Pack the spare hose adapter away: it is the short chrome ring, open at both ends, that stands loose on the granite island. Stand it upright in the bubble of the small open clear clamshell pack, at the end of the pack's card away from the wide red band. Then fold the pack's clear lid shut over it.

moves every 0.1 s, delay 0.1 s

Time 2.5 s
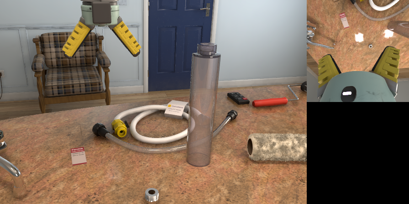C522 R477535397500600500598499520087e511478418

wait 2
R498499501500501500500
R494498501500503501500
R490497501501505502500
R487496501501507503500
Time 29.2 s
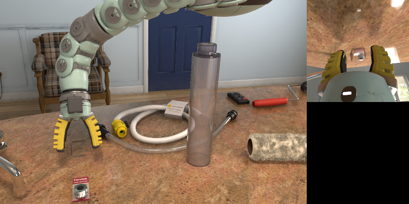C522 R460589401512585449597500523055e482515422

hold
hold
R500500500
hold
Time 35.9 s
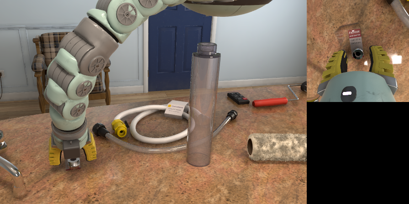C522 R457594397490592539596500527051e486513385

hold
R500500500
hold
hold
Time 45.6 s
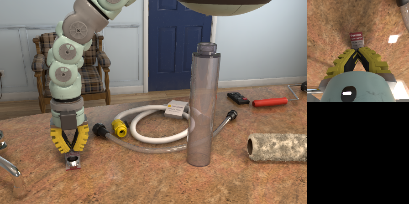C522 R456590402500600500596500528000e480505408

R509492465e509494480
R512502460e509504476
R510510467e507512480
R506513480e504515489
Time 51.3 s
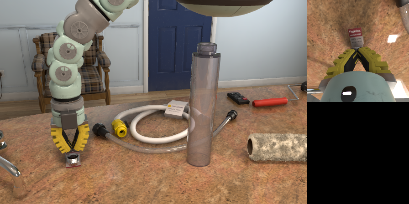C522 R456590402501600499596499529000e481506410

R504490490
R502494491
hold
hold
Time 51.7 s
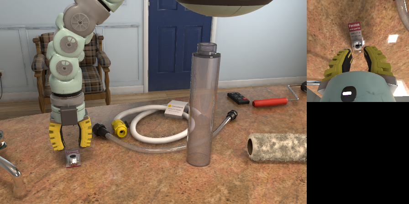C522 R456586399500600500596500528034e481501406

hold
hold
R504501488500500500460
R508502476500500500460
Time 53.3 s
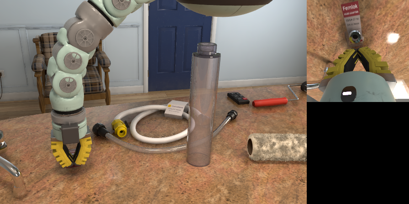C522 R458592394500600500596500528000e482508403

R501499498
R501496497
R501491497
R499487503
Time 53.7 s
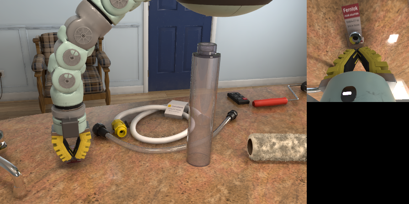C522 R457592396500600500596500528000e482507405

R494490521
R500500500
hold
hold
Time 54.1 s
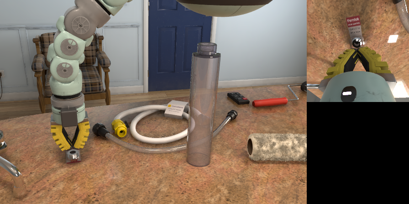C522 R456589400500600500596500527000e481503407

hold
hold
hold
hold
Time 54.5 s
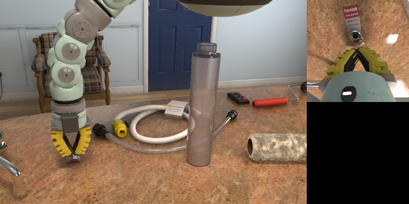C522 R458589396500600500596500528000e482504405

Re497497497
hold
Re496496494
hold
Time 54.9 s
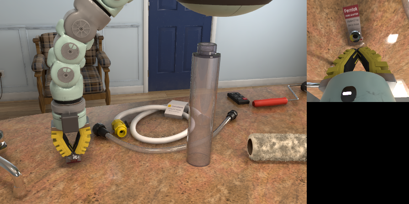C522 R457589396500600500596500528000e481503404

hold
hold
hold
R500495500500500500540
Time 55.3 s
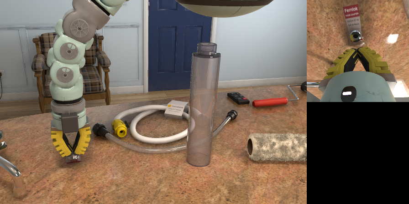C522 R458589396500600500596500528000e481502403

R500490500500500500540
R500488500500500500540
R500489500500500500540
R500493500500500500540
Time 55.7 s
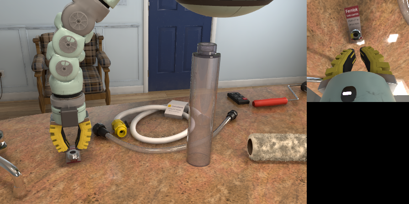C522 R457585397500600500596500528017e480499402

R501498500500500500533
hold
hold
hold
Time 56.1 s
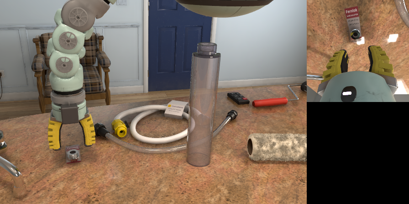C522 R458584397500600500596500528052e480497402

R499500499
R500501498502499499500
R501502497504499499500
R502504497506499499500
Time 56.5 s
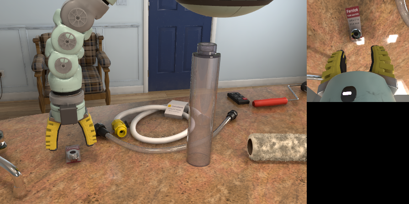C522 R458584396500600502596499528056e480497401

R501505497508499500500e500506484
R499505498510500501500e500507480
R499505500513500502500e503509476
R499505505515500504500e505510478
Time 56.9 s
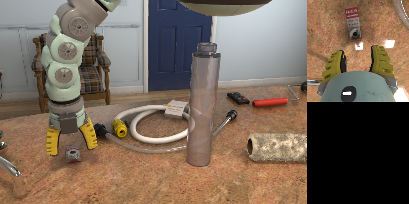C522 R458587395500599514596495529056e481500395

R499503507516500505500e507510478
R498502511517500505500e509511480
R497499511516500506500e509511480
R495497512515500508500e510510482
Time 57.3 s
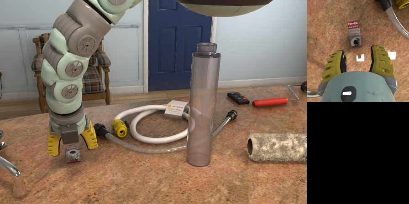C522 R457588399495593537596495528056e483505387

R495495511514500508500e508509485
R495495510511500506500e508507490
R496496507508500504500
R498497503504500503500
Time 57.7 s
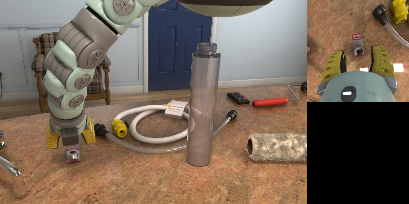C522 R455586404486584552596499528056e487508381

hold
R500500500
hold
hold
R500508502
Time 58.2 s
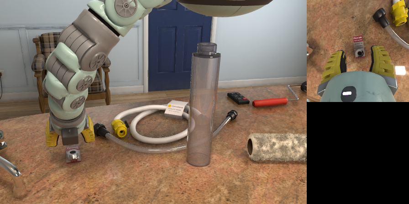C522 R455586404484583554596500528056e488509380

R500515504
R501518504
R500514500
R500510499
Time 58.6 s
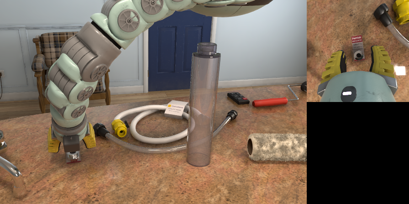C522 R455591406485583554596500527056e488514381

R500507499
hold
R500501500
hold
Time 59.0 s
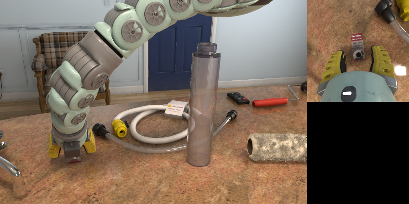C522 R455594405484583554596500528056e489518381

hold
R500500500500500500473
hold
hold
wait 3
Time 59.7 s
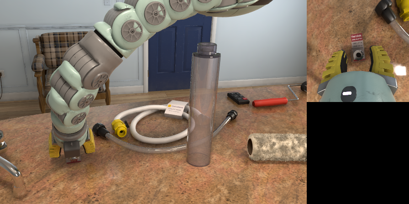C522 R455593405484583554596500528049e489518381

hold
hold
hold
R500499501498500499500
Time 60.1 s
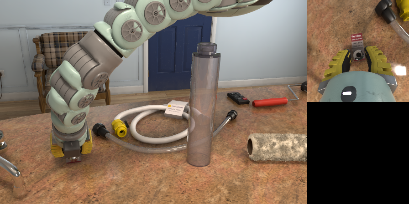C522 R455593405484583554596500528033e489518381

R500497502494500498497
R499494504490500497500
R498492504487500496500
R498491505484500495500
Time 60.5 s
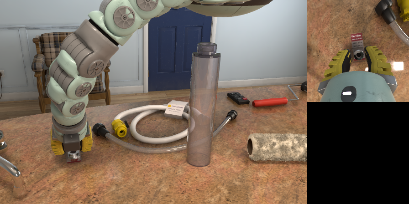C522 R455592406487588545596500527033e487513384

R499491506482500494500
R498491508482500494500
R498492509482500495500
R498493509481500495500
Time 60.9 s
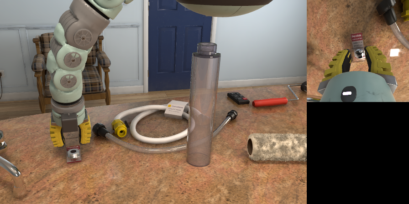C522 R454588408494597522596500527033e481503396

R498493509481500494500
R497493509482499494500
R497494509482499495500
R497496508483500495500
